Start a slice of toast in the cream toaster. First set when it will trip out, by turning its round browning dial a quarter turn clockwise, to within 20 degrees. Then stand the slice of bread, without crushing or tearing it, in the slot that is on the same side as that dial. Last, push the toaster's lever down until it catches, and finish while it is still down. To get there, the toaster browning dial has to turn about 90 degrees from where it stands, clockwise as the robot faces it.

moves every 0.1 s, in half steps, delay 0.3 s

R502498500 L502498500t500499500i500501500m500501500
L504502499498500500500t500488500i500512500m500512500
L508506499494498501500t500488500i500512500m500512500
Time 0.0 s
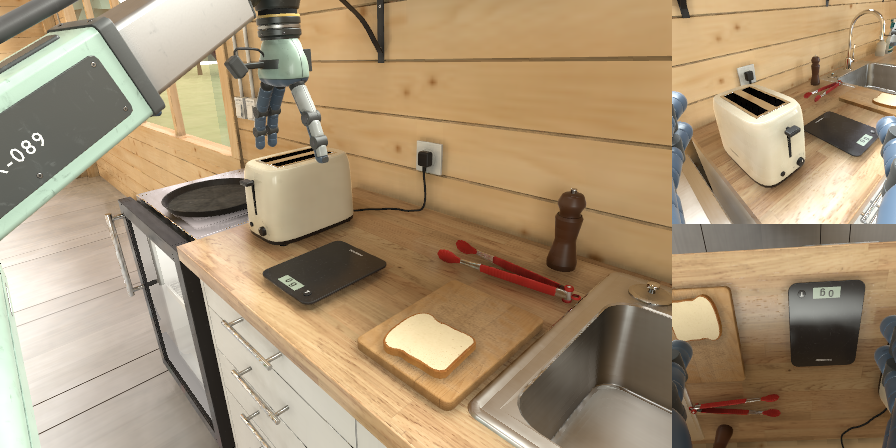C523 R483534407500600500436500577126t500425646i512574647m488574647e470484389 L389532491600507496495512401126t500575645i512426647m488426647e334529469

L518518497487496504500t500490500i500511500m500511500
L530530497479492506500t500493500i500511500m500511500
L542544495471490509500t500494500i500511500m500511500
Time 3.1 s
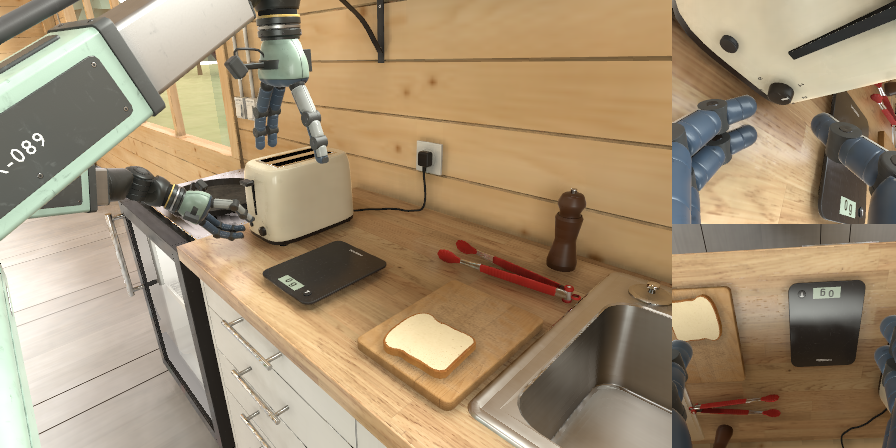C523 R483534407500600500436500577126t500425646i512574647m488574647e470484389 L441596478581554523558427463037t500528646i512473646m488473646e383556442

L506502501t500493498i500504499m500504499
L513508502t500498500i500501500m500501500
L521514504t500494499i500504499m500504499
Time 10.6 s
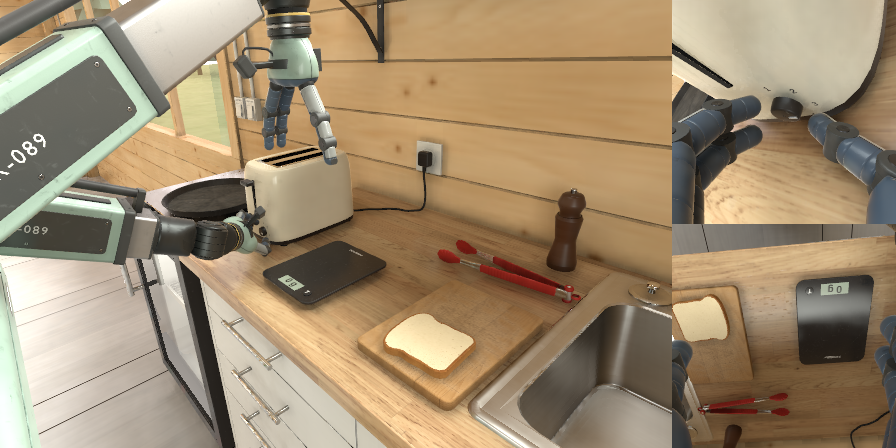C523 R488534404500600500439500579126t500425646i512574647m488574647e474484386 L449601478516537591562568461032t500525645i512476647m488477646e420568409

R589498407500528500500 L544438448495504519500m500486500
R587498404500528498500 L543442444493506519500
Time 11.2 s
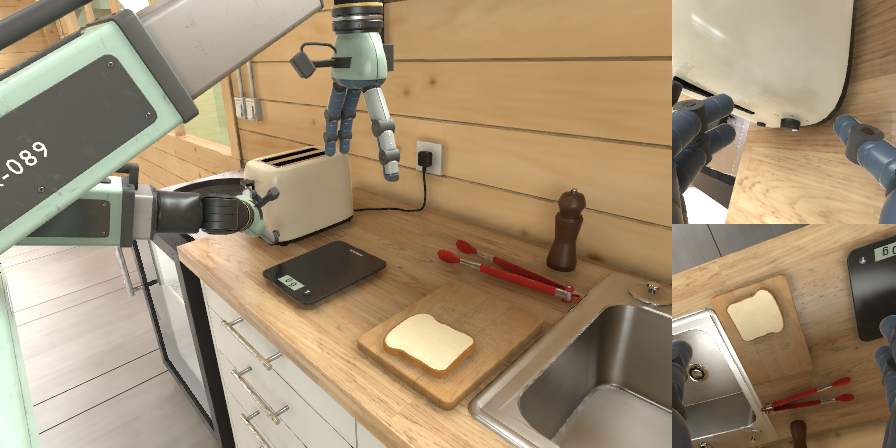C523 R510534383499600501459499591126t500425646i512574647m488574647e493483369 L457586466511542590551575459070t500544645i512457647m488457646e429554400

R564498387500530500500 L541462422484516523500
R557498386500530498500 L542470417484520523500
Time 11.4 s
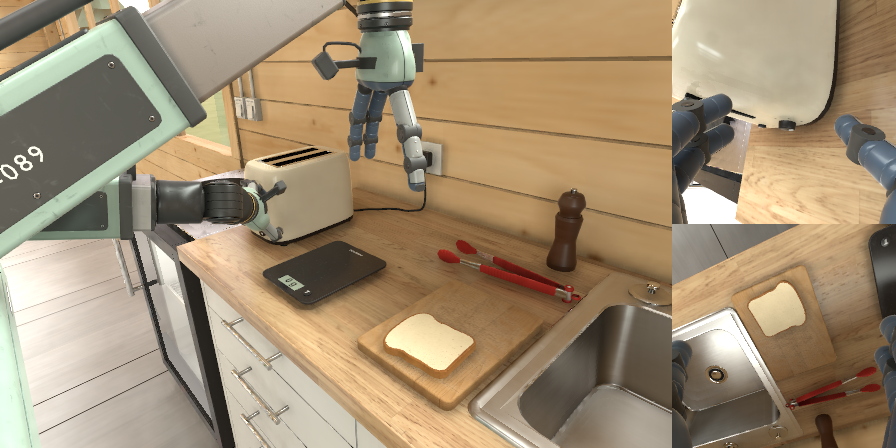C523 R517534374500600501467499595126t500425646i512574647m488574647e498484361 L461582460511545589546577455071t500545645i512457647m488456646e432549396

R553498383500530498500 L546478417484522523500
R546498380498528498500 L548484416482526523500
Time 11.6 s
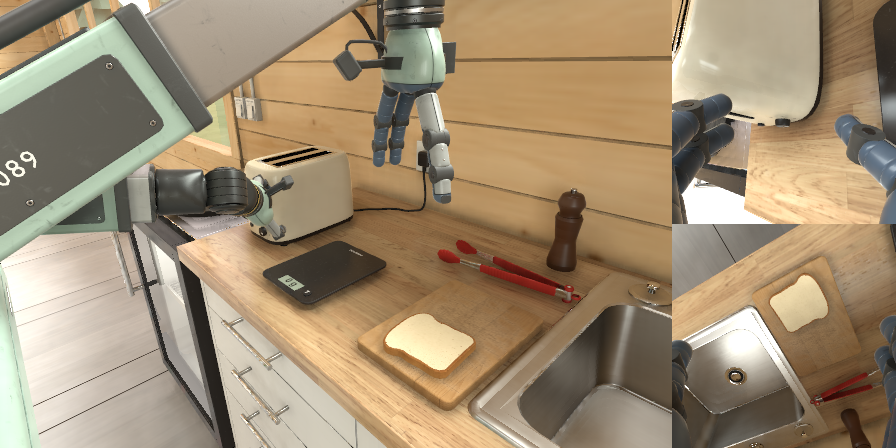C523 R523534365499600500476500597126t500425646i512574647m488574647e504484354 L465578453511549586538578451071t500545645i512456647m488456646e434544392

R542498379498528500500 L550490416481528522500
R536498378498528500500 L554494415481530522500
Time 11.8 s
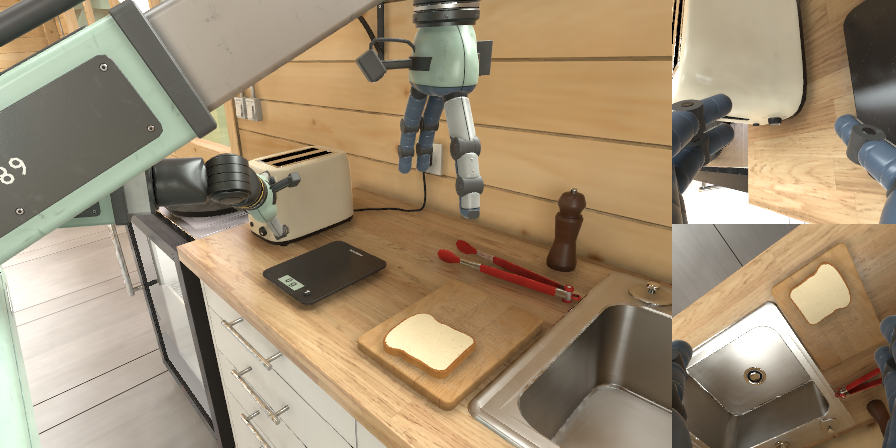C523 R528534355499600501485499599126t500425646i512574647m488574647e508484345 L468575446512554583530578445071t500545645i512456647m488456646e437540388

R529498385500526500500 L558500415481532522500
R522498395500524498500 L562506414481534522500
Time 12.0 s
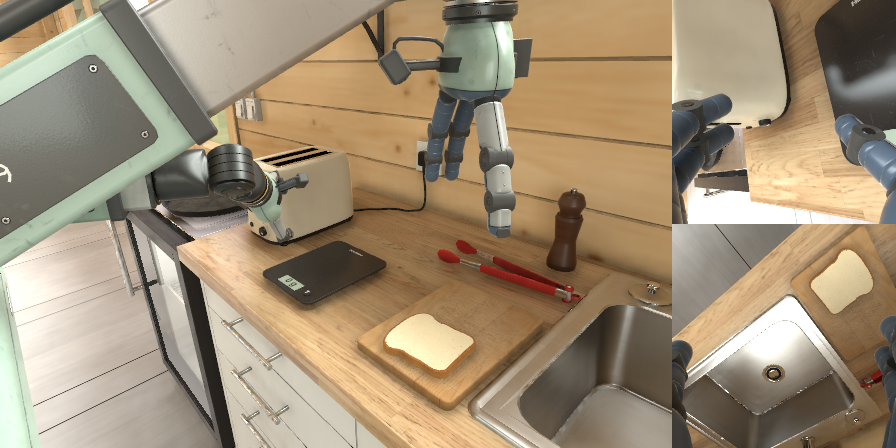C523 R533534345500600501493499600126t500425646i512574647m488574647e511484337 L472574439514559579520577439071t500545645i512456647m488456646e440536385

R515498412498520498500 L564512414483536521500
R512498429498516500500 L566518415485538519500
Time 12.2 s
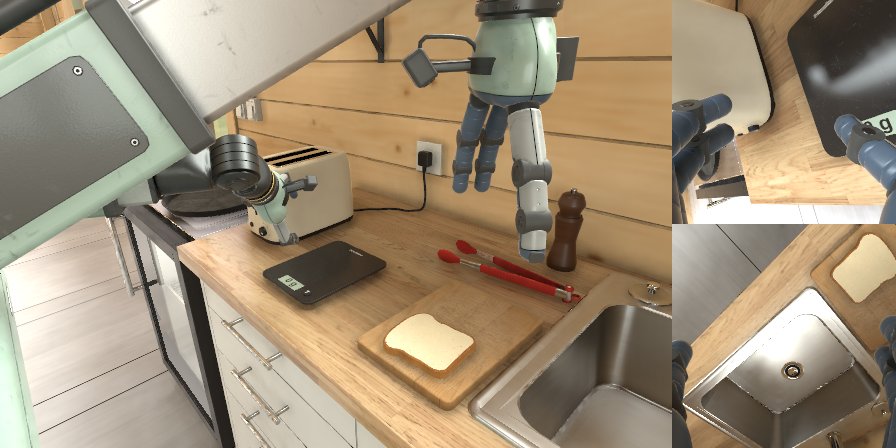C523 R536534334500600500502500600126t500425646i512574647m488574647e514483328 L477573431517565574510574433071t500545645i512456647m488456646e442534381

R506498450498512500500 L570524415485538519500
R504498467 L572530414485538517500
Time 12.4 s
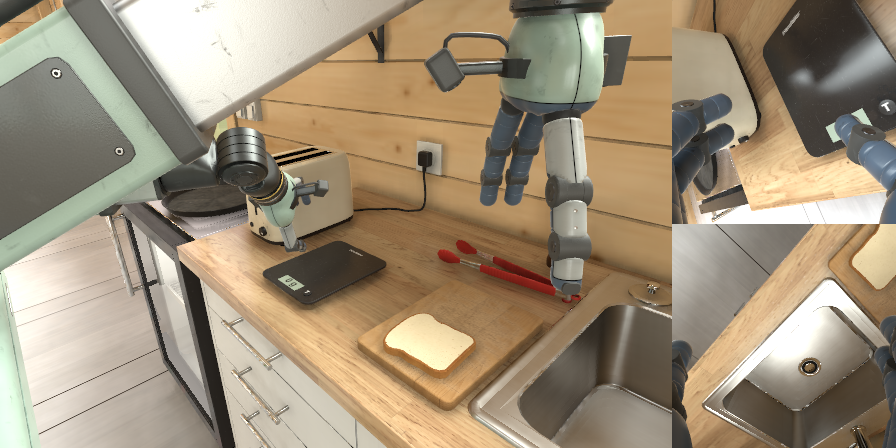C523 R538534324500600501509499600126t500425646i512574647m488574647e516483320 L483574423519570569498571429071t500545645i512456647m488456646e446532378

L576536414484538515500
R501498494500502500500 L579540415486540515500
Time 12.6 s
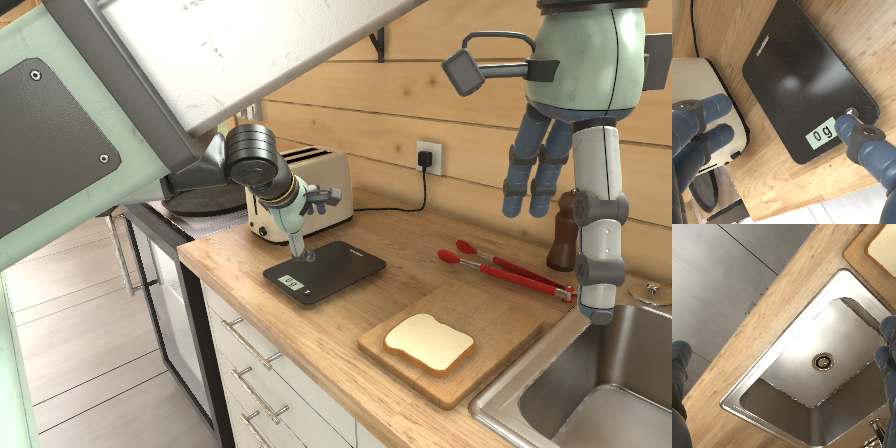C523 R540534317500600500515500599126t500425646i512574647m488574647e517483315 L489575416522574564486567427071t500545645i512456647m488456646e450531375

L578542413486540513500
R498498502 L576544412486540513500
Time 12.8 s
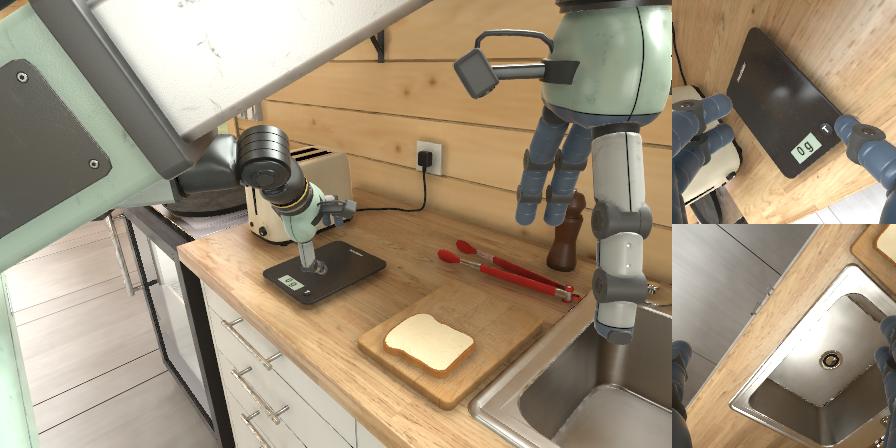C523 R540534314500600500517500598126t500425646i512574647m488574647e518483312 L495578408525578558474563426071t500545645i512456647m488456646e455531371

L573544408486540511500
L569544409488540510500
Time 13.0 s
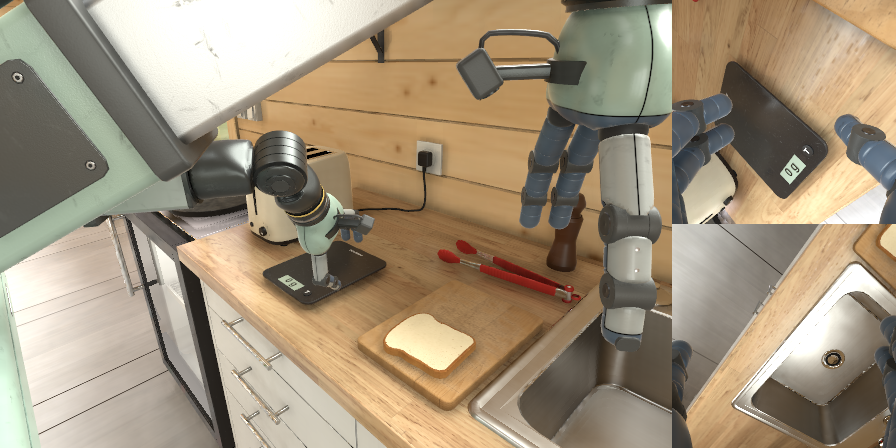C523 R540534313500600500518500598126t500425646i512574647m488574647e518483311 L502582400527581551463558428071t500545645i512456647m488456646e460532368

L562538414489536508500
L553534422491532508500
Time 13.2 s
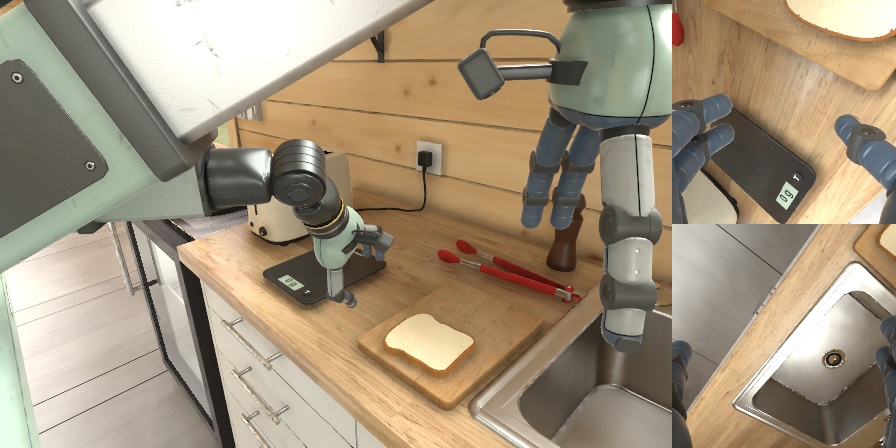C523 R540534313500600500518500598126t500425646i512574647m488574647e518483311 L509586392530584545452554431071t500545645i512456647m488456646e466534365

L539526442493524505500
L526516461494516503500
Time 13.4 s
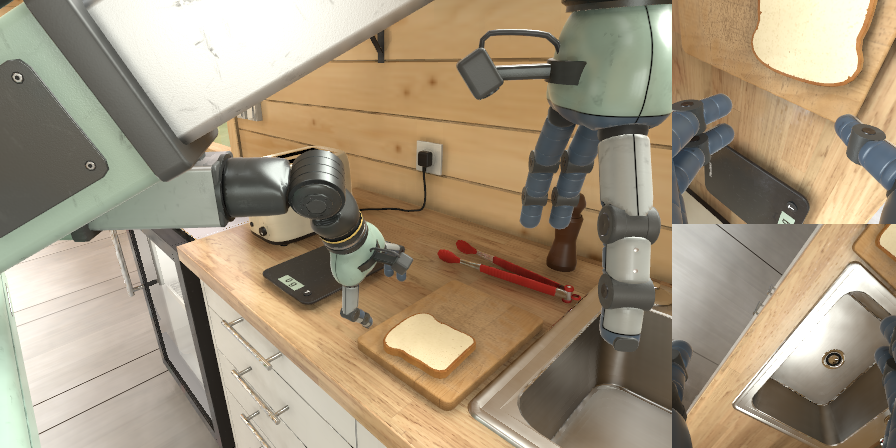C523 R540534313500600500518500598126t500425646i512574647m488574647e518483311 L515590384532587538442549435071t500545645i512456647m488456646e471536362

L511508482
hold
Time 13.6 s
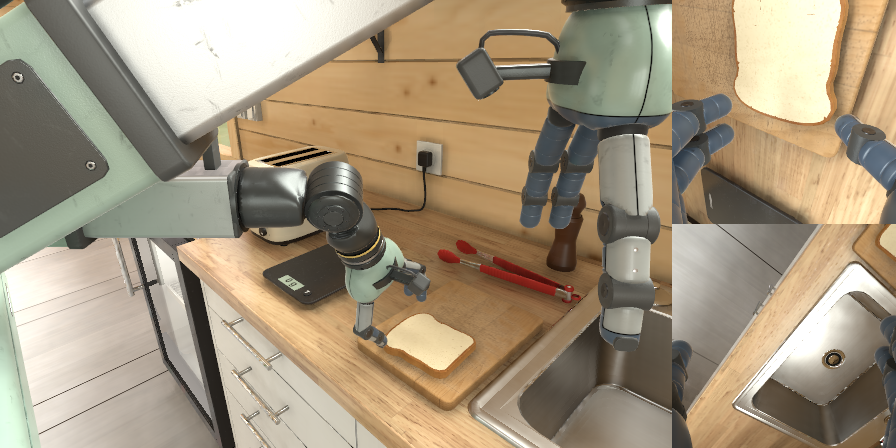C523 R540534313500600500518500598126t500425646i512574647m488574647e518483311 L520593377533589532435546440071t500545645i512456647m488456646e475538359

hold
hold
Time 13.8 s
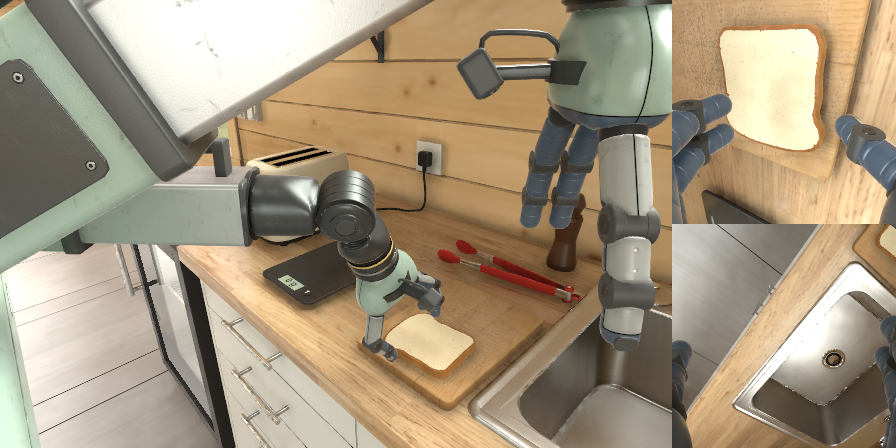C523 R540534313500600500518500598126t500425646i512574647m488574647e518483311 L523595373533590529431544443071t500545645i512456647m488456646e478539357

hold
hold
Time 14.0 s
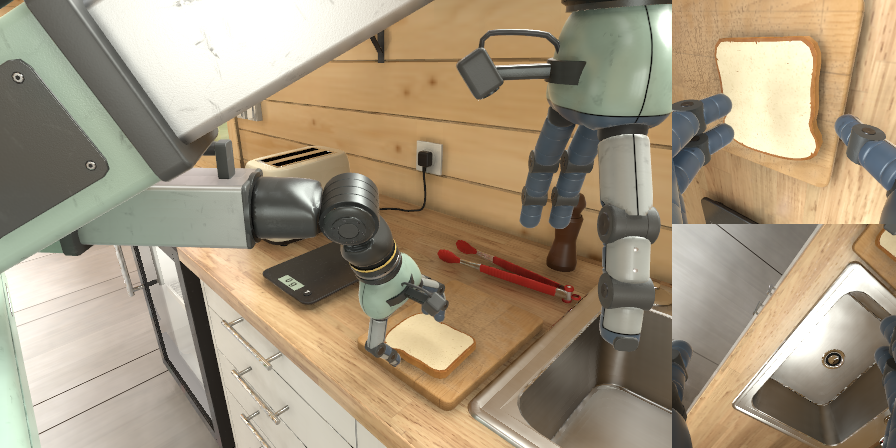C523 R540534313500600500518500598126t500425646i512574647m488574647e518483311 L524596371534590528430544444071t500545645i512456647m488456646e478539356

L498496502
R498496502
L498496502
hold
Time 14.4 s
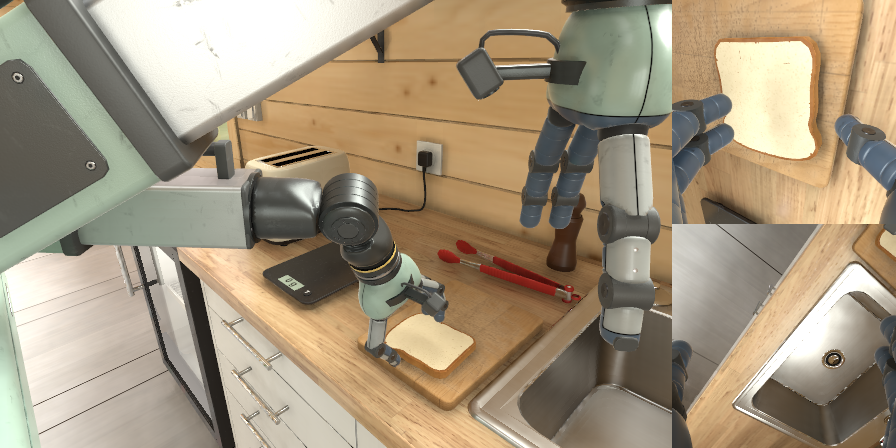C523 R540534313500600500518500598126t500425646i512574647m488574647e518483311 L524596372534590528430544444071t500545645i512456647m488456646e478539357

hold
L498502502497500505500
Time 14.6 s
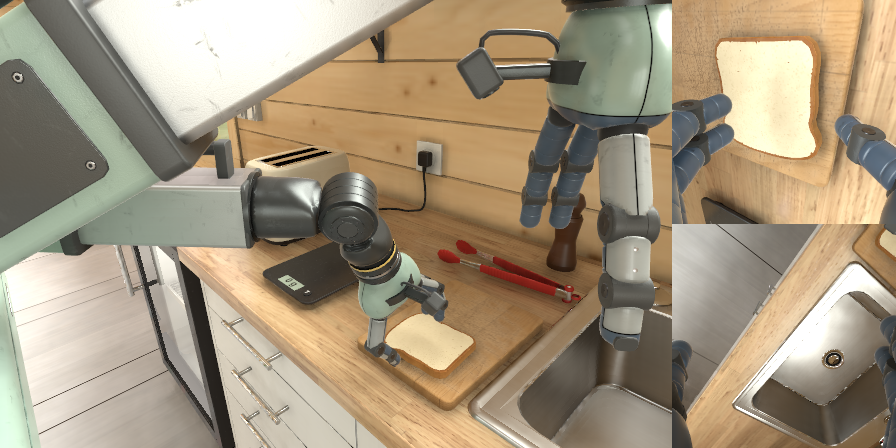C523 R540534313500600500518500598126t500425646i512574647m488574647e518483311 L524595372534590528430544444071t500545645i512456647m488456646e478539357

L496510503492500510500
L496520503486498515500
L494530503483496517500
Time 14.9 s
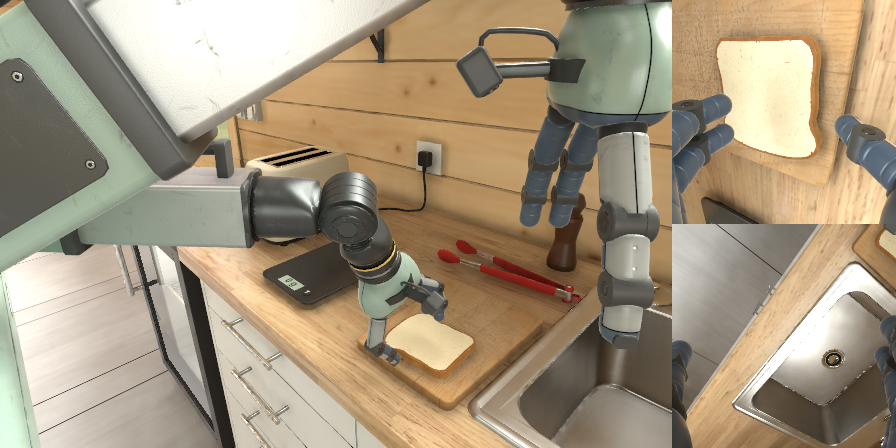C523 R540534313500600500518500598126t500425646i512574647m488574647e518483311 L524595372534590528430544444071t500545645i512456647m488456646e478539357

L496536503486498515500
L496536503492498510500
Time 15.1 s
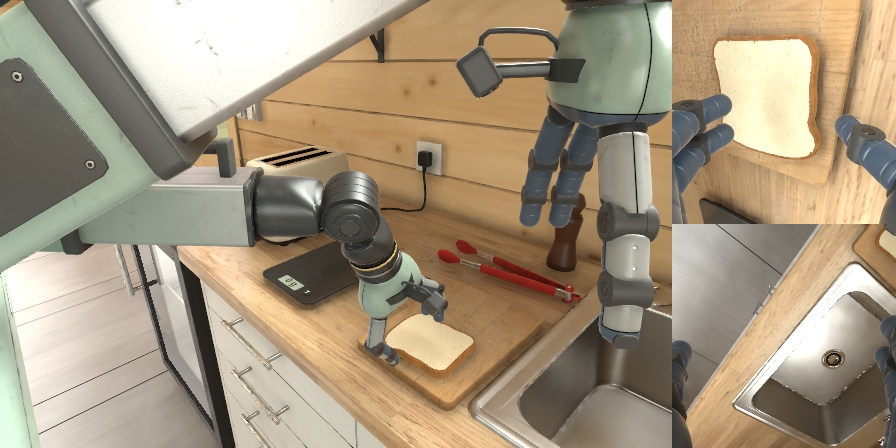C523 R540534313500600500518500598126t500425646i512574647m488574647e518483311 L524596372532591526429541443071t500545645i512456647m488456646e479539357

L496530501
L496522501t500499500i500501500m500501500
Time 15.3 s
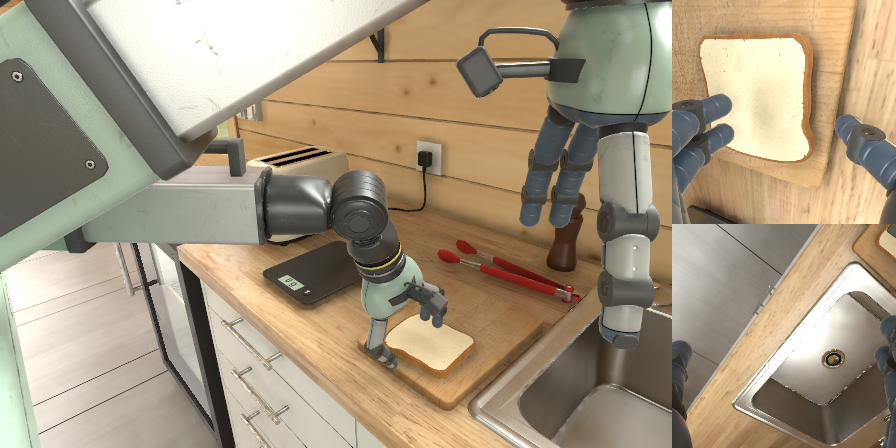C523 R540534313500600500518500598126t500425646i512574647m488574647e518483311 L523598372527594522428535440071t500545645i512456647m488456646e481540360

L496512499t500496500i500503500m500503500
L493504495502500500500t500495500i500505500m500505500
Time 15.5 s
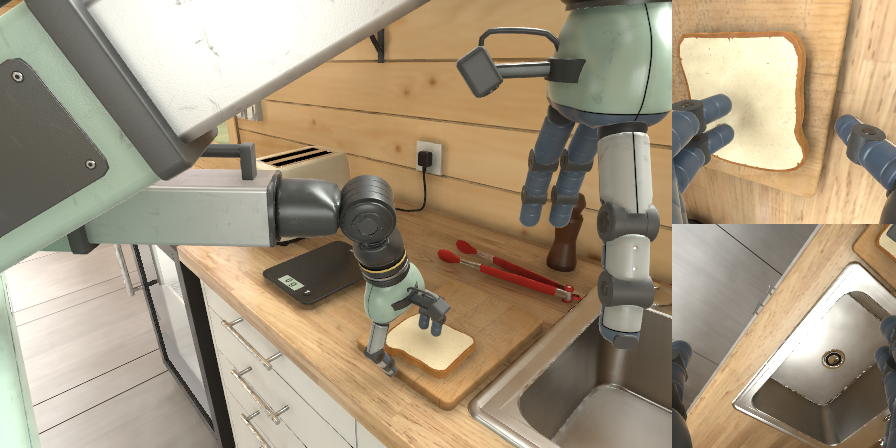C523 R540534313500600500518500598126t500425646i512574647m488574647e518483311 L523602372524595519427530439071t500545645i512456647m488456646e483542361

L488500490504500497500t500498500i500502500m500502500
L484500489503500495500t500497500i500504500m500504500
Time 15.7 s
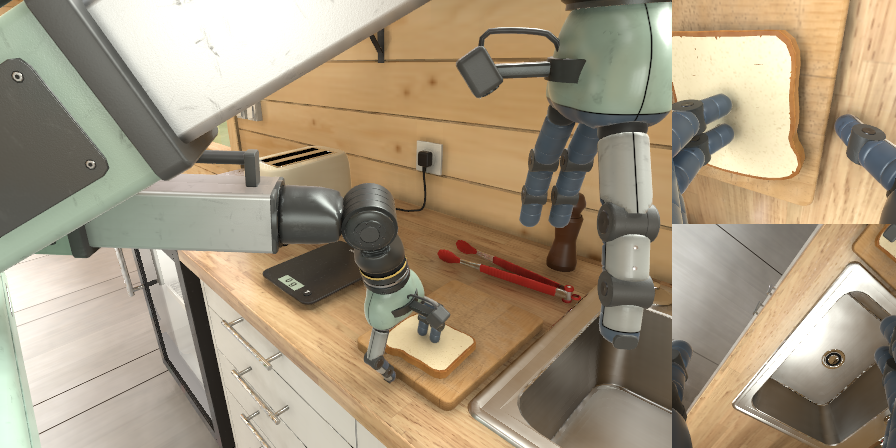C523 R540534313500600500518500598126t500425646i512574647m488574647e518483311 L523604372523595519427530439071t500545645i512456647m488456646e484544361

L481500487503500495500t500496500i500505500m500505500
L481500487503500495500t500495500
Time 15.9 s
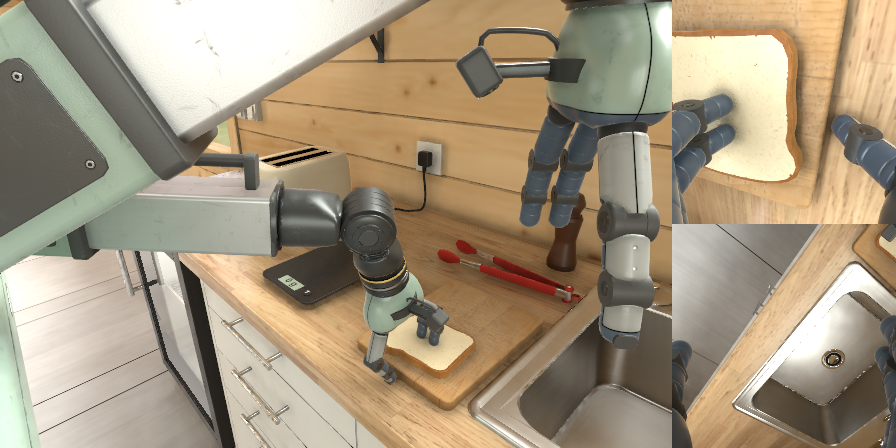C523 R540534313500600500518500598126t500425646i512574647m488574647e518483311 L522605372523595519427530439067t500542645i512458647m488458646e483544361

L481500485505500495500t500496500i500505500m500505500
L481500487505500493500t500495500i500505500m500505500
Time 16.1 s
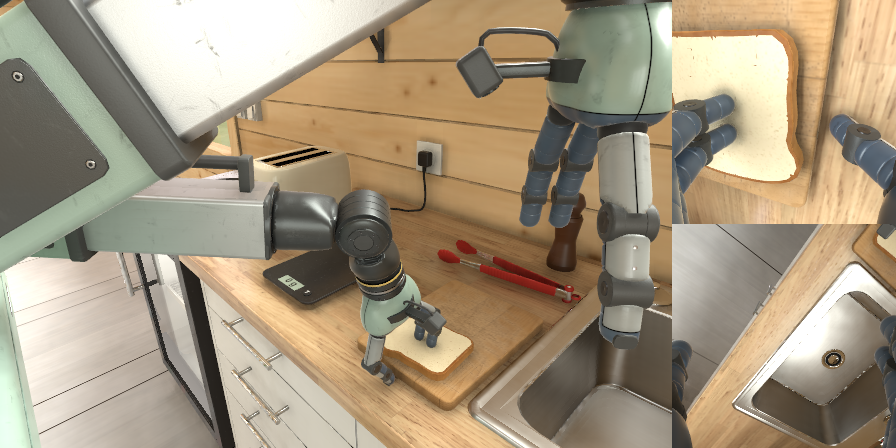C523 R540534313500600500518500598126t500425646i512574647m488574647e518483311 L521605370524595520427532439065t500541645i512458647m488458646e481544359

L481500487507500493500t500496500i500505500m500505500
L481500487507500491500t500495500i500505500m500505500
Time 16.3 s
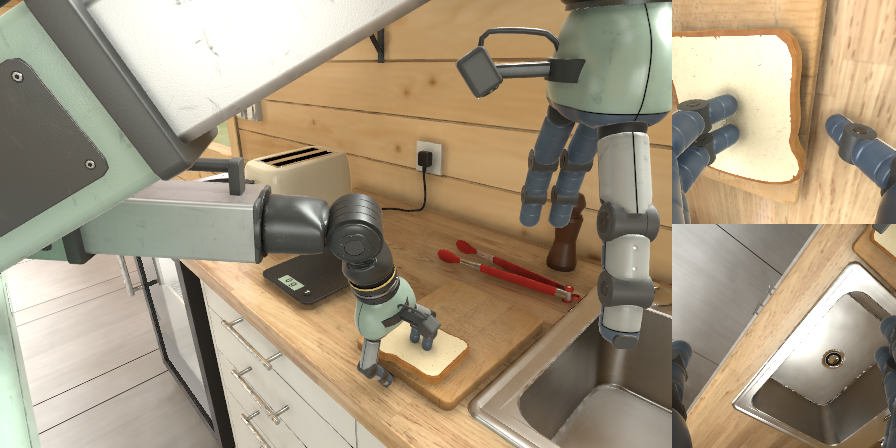C523 R540534313500600500518500598126t500425646i512574647m488574647e518483311 L520605369526594521428533440059t500537645i512461647m488461647e479545358

L486500488507500491500i500505500m500505500
L489500494507500491500t500496500i500505500m500505500
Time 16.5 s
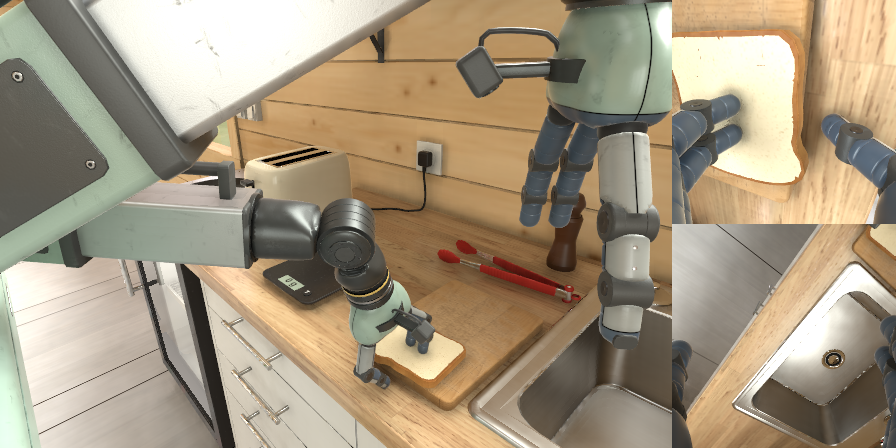C523 R540534313500600500518500598126t500425646i512574647m488574647e518483311 L518605368527593523428536440055t500534645i512463647m488463647e477545356

L496500499508500490500i500505500m500505500
L500500500508500490500t500496500i500506500m500505500
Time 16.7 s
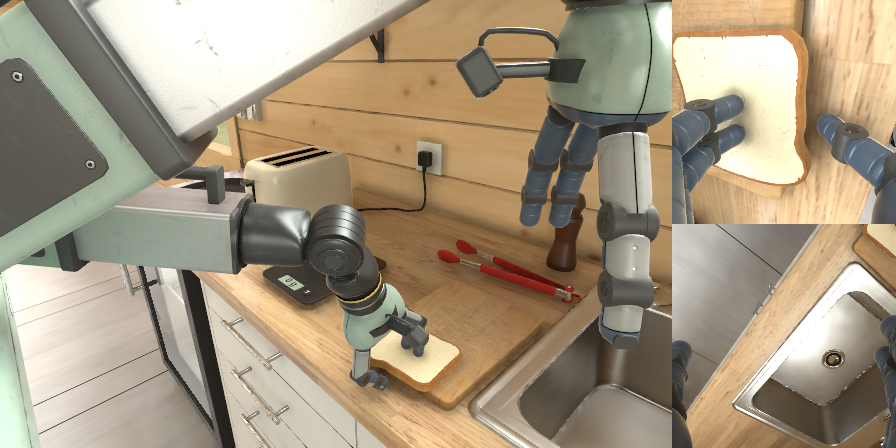C523 R540534313500600500518500598126t500425646i512574647m488574647e518483311 L517605367530592525429539441049t500531645i512465647m488465647e474546354

L502500502508500488500i500506500m500505500
L503500504508500488500t500495501i500506500m500506500
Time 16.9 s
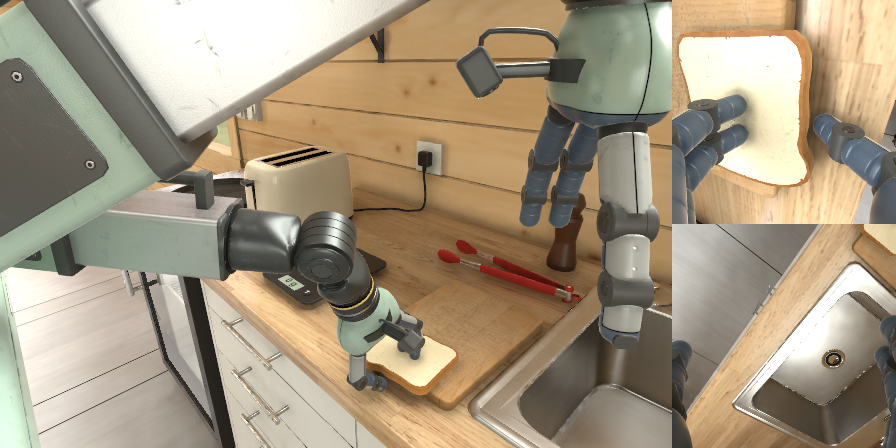C523 R540534313500600500518500598126t500425646i512574647m488574647e518483311 L516605366532591527431542442045t500529645i512467647m488467647e471547353

L503498506510500488500t500496500i500506499
L503498506508500490500t500495500i500506500m500506500
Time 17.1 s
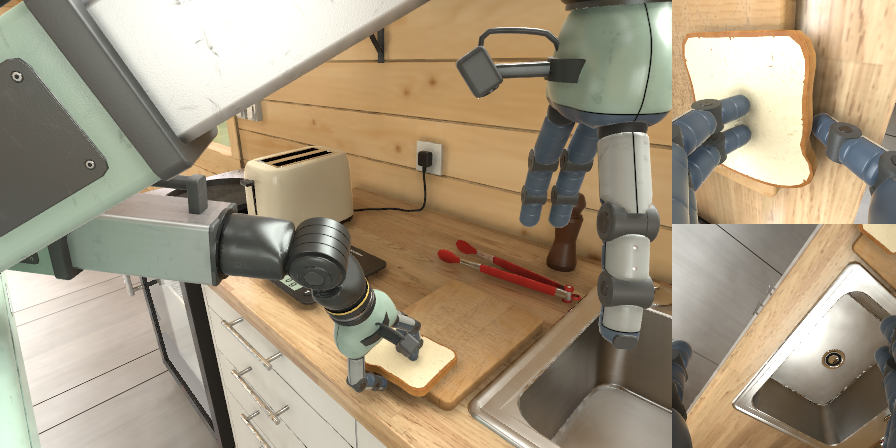C523 R540534313500600500518500598126t500425646i512574647m488574647e518483311 L516605366535589529432546443040t500527645i512470647m488470647e470548351

L505498505508500490500i500506500m500506500
L505498505508502490500t500496500i500506500m500506500
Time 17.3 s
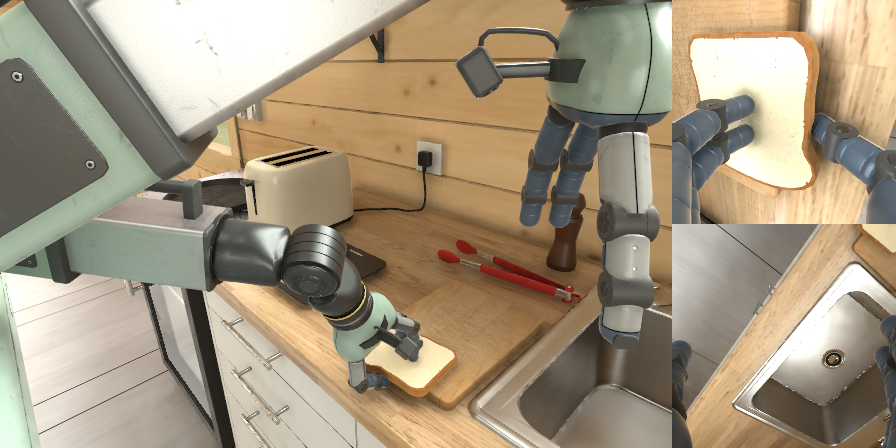C523 R540534313500600500518500598126t500425646i512574647m488574647e518483311 L516605366538587531433549444035t500525645i512472647m488472647e468549350

L503498504508500490500i500506499m500506499
L501498504507500493500t500497499i500503499m500503499
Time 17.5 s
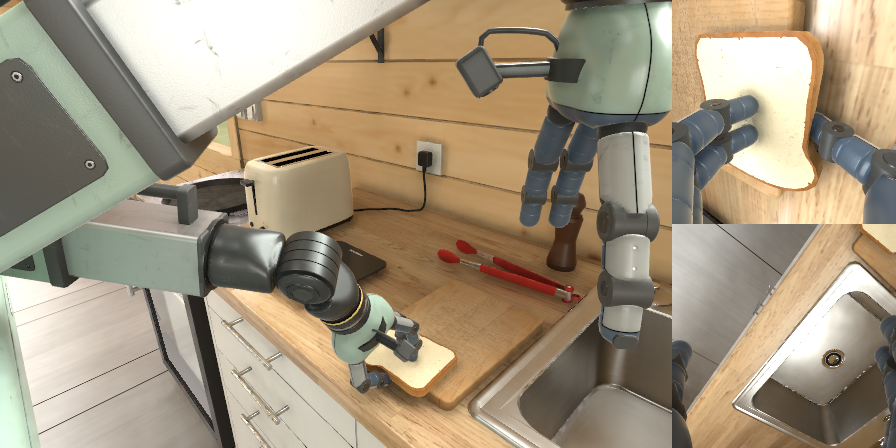C523 R540534313500600500518500598126t500425646i512574647m488574647e518483311 L517605367541585534435553445030t500522646i512475647m488474647e467550350

Lt500496499i500504499m500504499
L500498502502500498500
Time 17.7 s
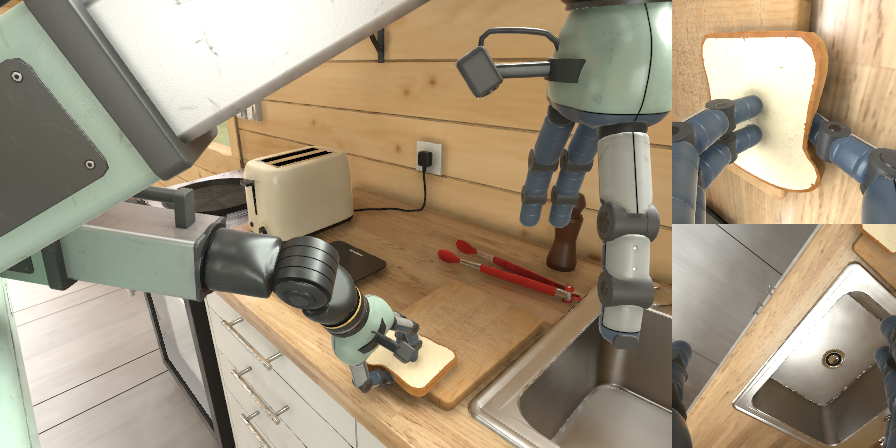C523 R540534313500600500518500598126t500425646i512574647m488574647e518483311 L517605367543583536437556447025t500520646i512478647m488478647e466550349

hold
Lt500498499
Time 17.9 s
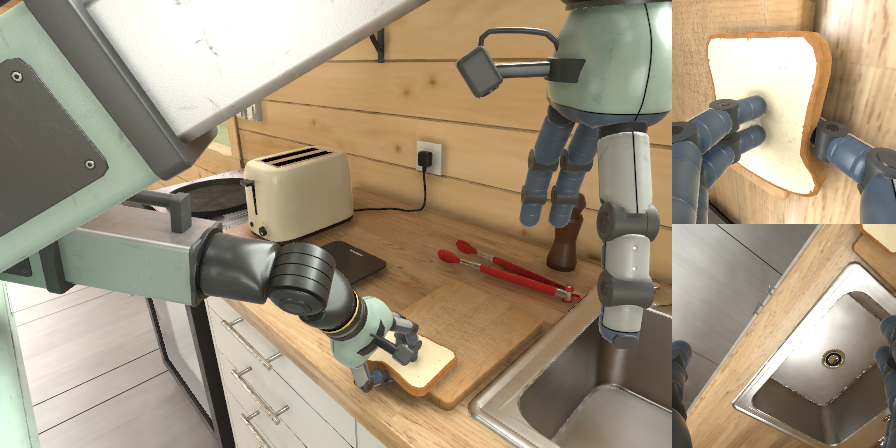C523 R540534313500600500518500598126t500425646i512574647m488574647e518483311 L517605367545581538438559448022t500519645i512480647m488480647e465551348

Li500503499
hold
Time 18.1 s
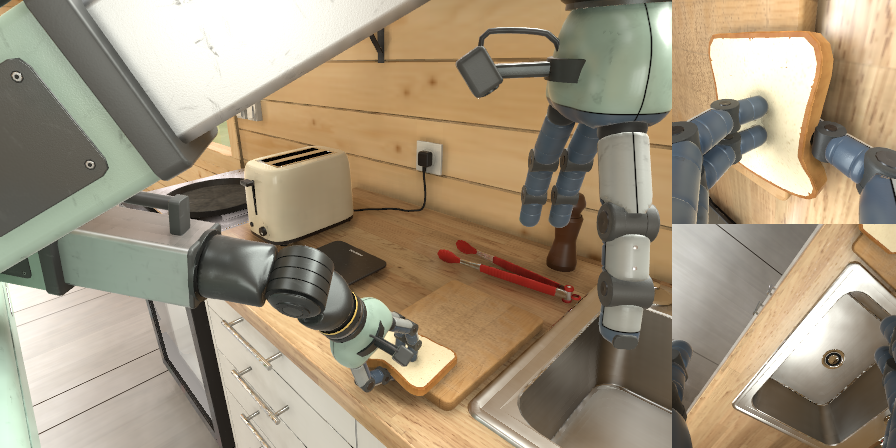C523 R540534313500600500518500598126t500425646i512574647m488574647e518483311 L518605368546580539438560449018t500516645i512481647m488481647e465552348

L500496502496500503500t500499500i500502499
L500494502495500505500t500500501i500501500
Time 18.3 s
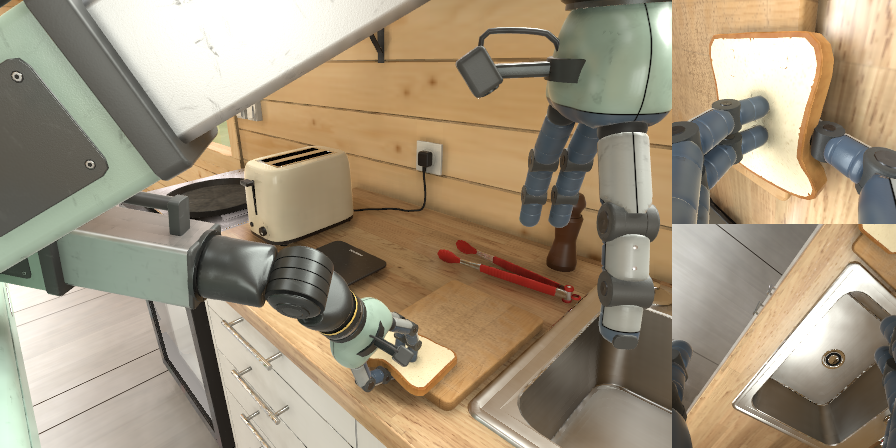C523 R540534313500600500518500598126t500425646i512574647m488574647e518483311 L518605367546580539439560449017t500516645i512482647m488481646e465552348

L501488504493500509500
L503484504493500509500
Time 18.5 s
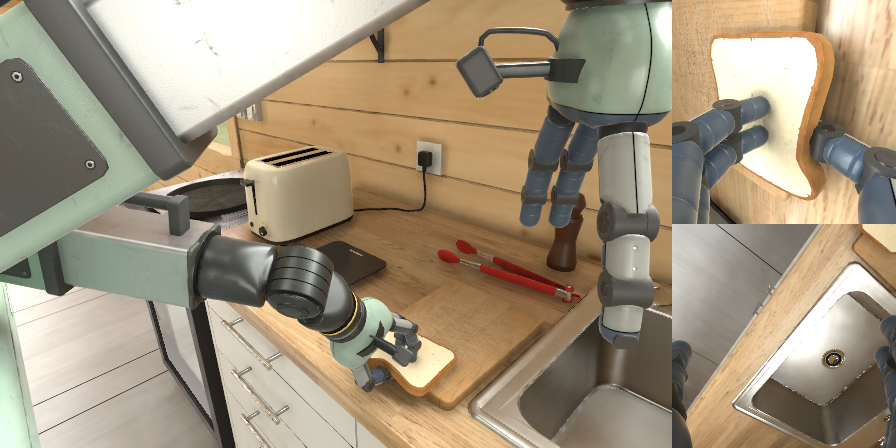C523 R540534313500600500518500598126t500425646i512574647m488574647e518483311 L518605367546580539439560449016t500515644i512482646m488481646e465552348

L503478506
L505474505498500500500i500501500
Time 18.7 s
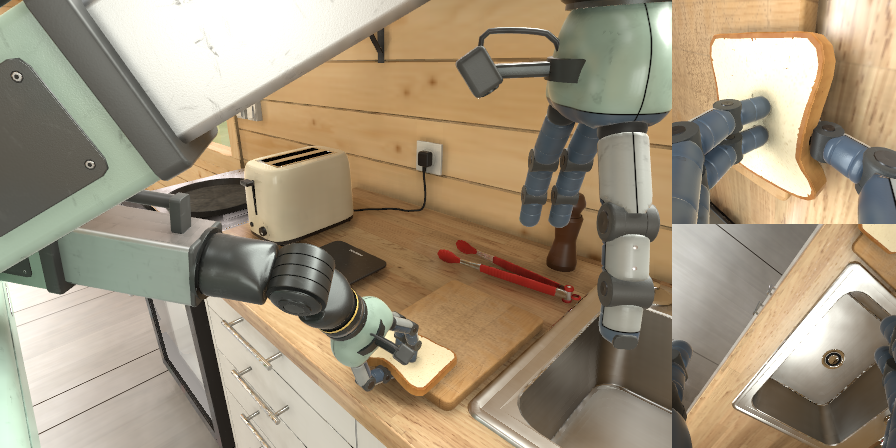C523 R540534313500600500518500598126t500425646i512574647m488574647e518483311 L518604367545581538438559448016t500515645i512483646m488482646e466551348

L505474507m500501500
L505476507t500499500
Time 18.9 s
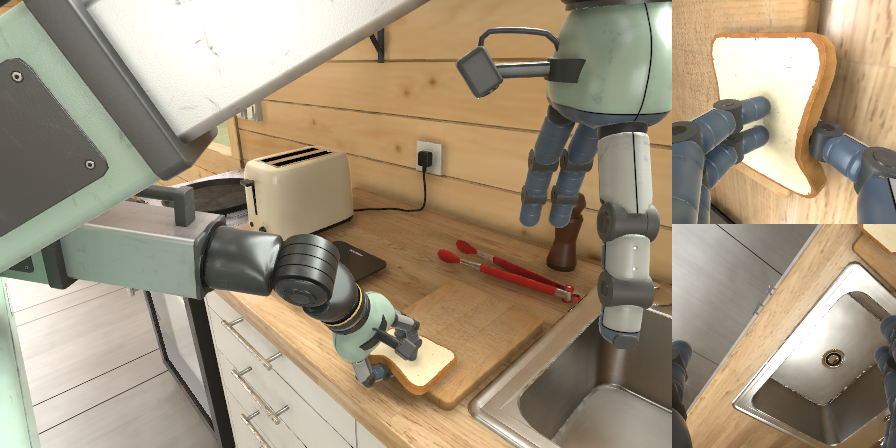C523 R540534313500600500518500598126t500425646i512574647m488574647e518483311 L518603368542583536436556447016t500515645i512483646m488482646e467549349

L505478507
L505480507498500502500t500498500i500504500m500504500
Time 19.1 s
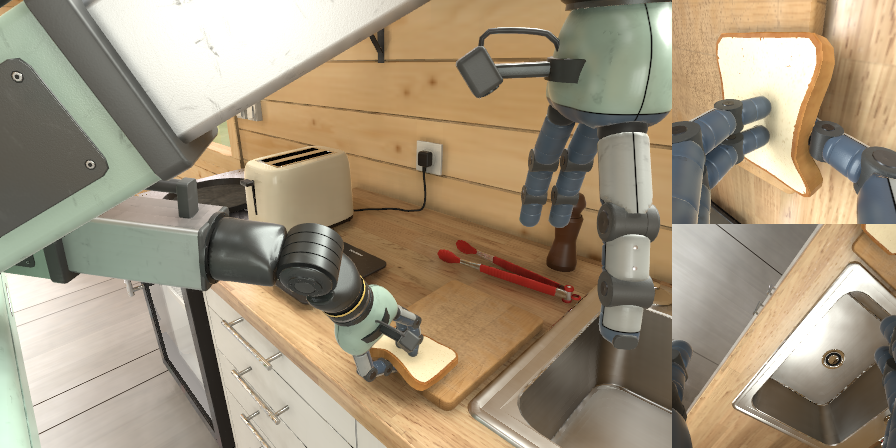C523 R540534313500600500518500598126t500425646i512574647m488574647e518483311 L518601368542584535436555446015t500515645i512483646m488483646e468547350

L507480507497500505500
L510478510493500507500i500504500m500504500
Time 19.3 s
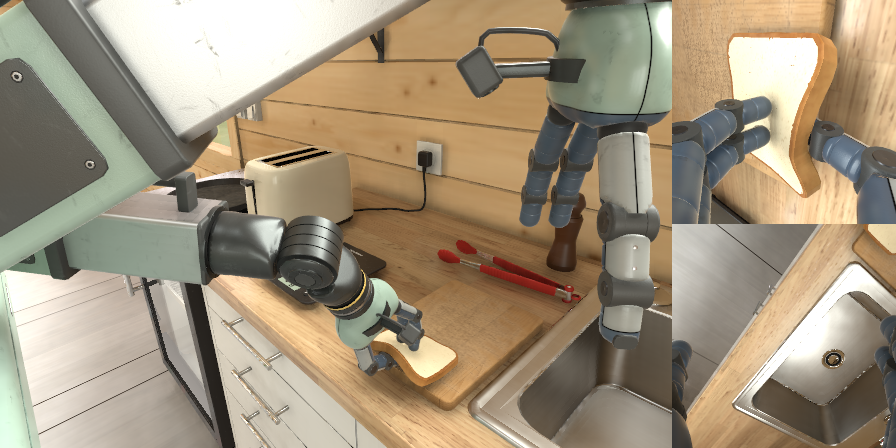C523 R540534313500600500518500598126t500425646i512574647m488574647e518483311 L519600368542583535436555447015t500515645i512484646m488483646e468546350

L514474512490500512500t500498500i500501500m500501500
L517468515488500514500
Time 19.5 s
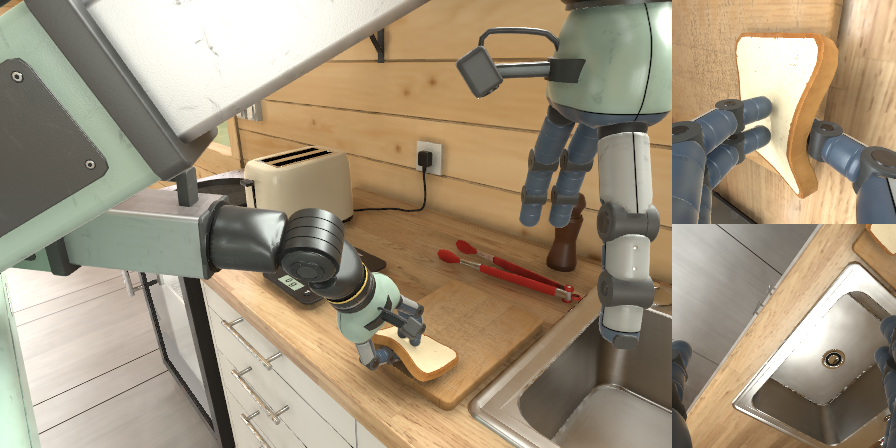C523 R540534313500600500518500598126t500425646i512574647m488574647e518483311 L519598369542584535436555446013t500514645i512484646m488484646e469544351

L520462519485500519500t500498500
L522454523483500521500
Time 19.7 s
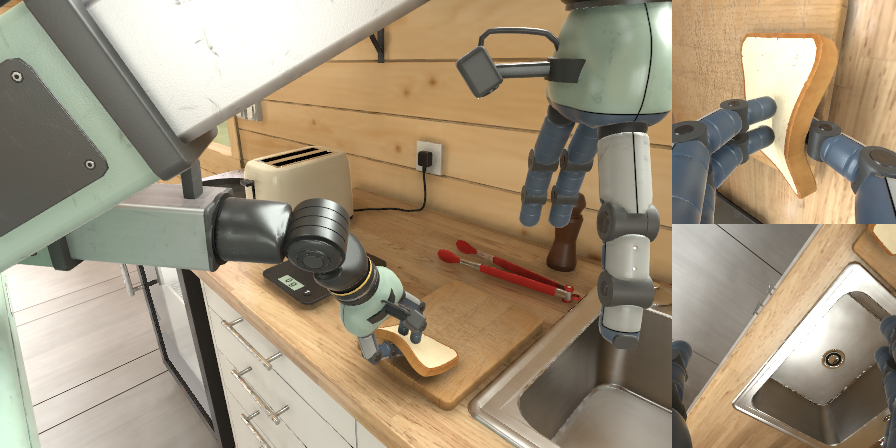C523 R540534313500600500518500598126t500425646i512574647m488574647e518483311 L520596370540585534435553446010t500514645i512487646m488487646e470542352

L524448522481500522500t500498500m500501500
L524442522481500522500i500501500
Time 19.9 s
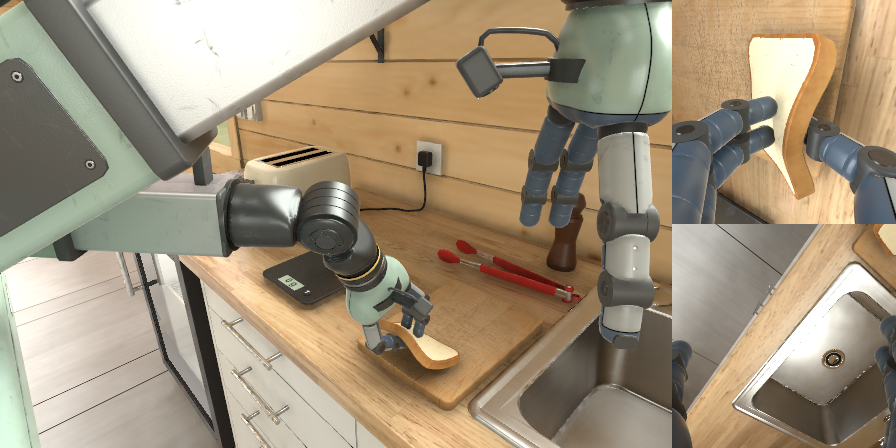C523 R540534313500600500518500598126t500425646i512574647m488574647e518483311 L521594370537588531433548444009t500513645i512487646m488487646e474539354

L522440519481500522500t500498499
L519440517483500519500
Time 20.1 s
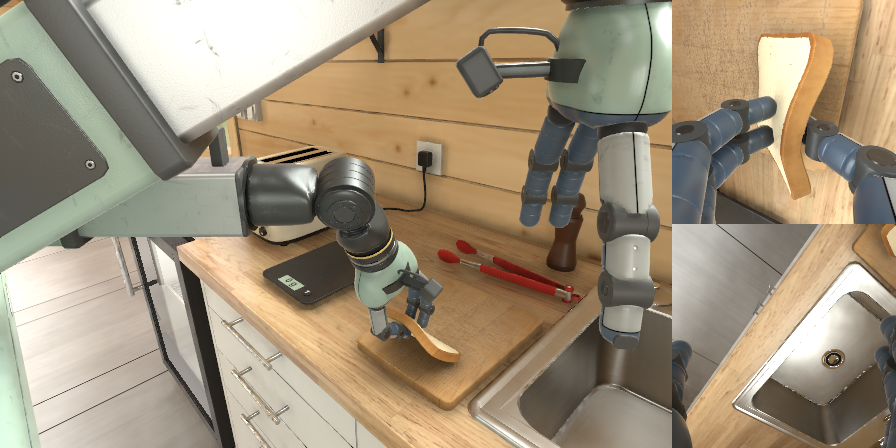C523 R540534313500600500518500598126t500425646i512574647m488574647e518483311 L523591372531591527430541442008t500512646i512487646m488486646e479534358

L514450512486500515500
L508462509492500512500
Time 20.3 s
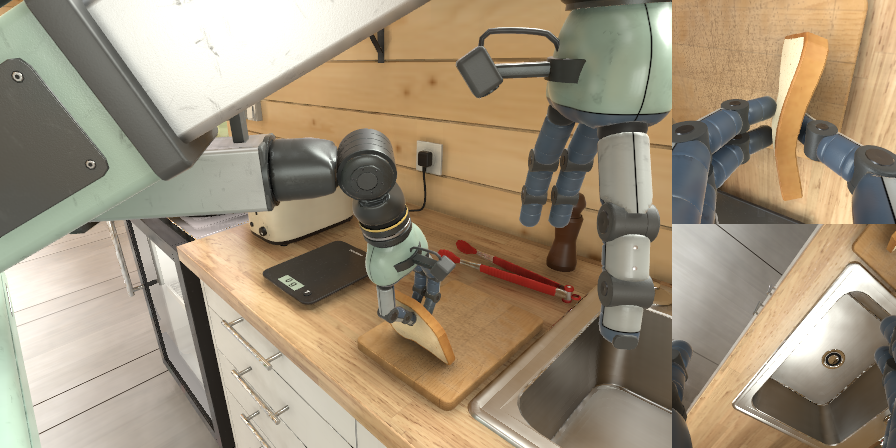C523 R540534313500600500518500598126t500425646i512574647m488574647e518483311 L525586374525594521428533440008t500512646i512487646m488487647e484529362

L503478506495500507500
Li500501500
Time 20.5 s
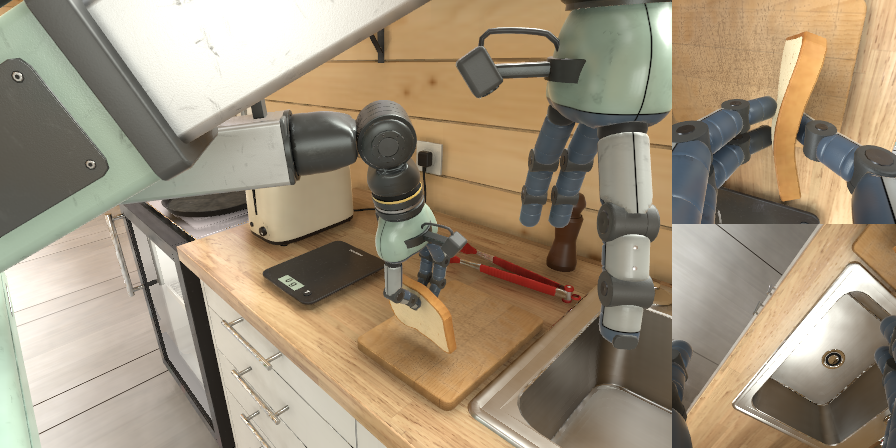C523 R540534313500600500518500598126t500425646i512574647m488574647e518483311 L527581375519597516426525438007t500511645i512487647m488487647e490523365

Lm500501500
hold
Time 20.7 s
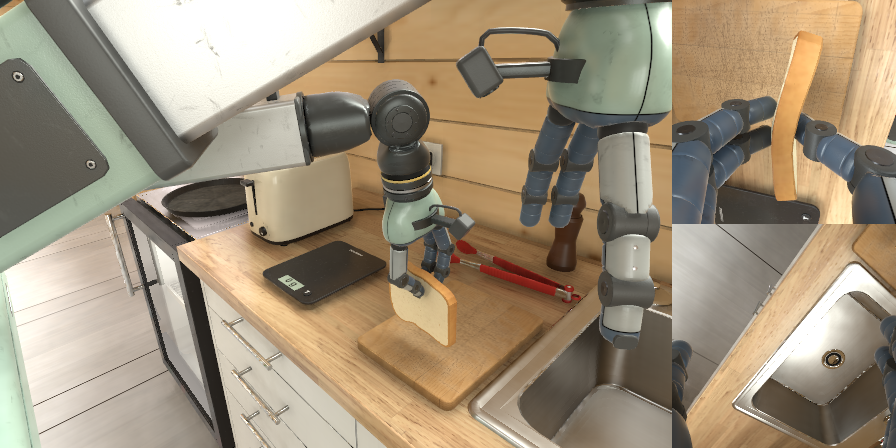C523 R540534313500600500518500598126t500425646i512574647m488574647e518483311 L528577376516598513425521437007t500511645i512487647m488487647e493520368

hold
L499494508500498498500
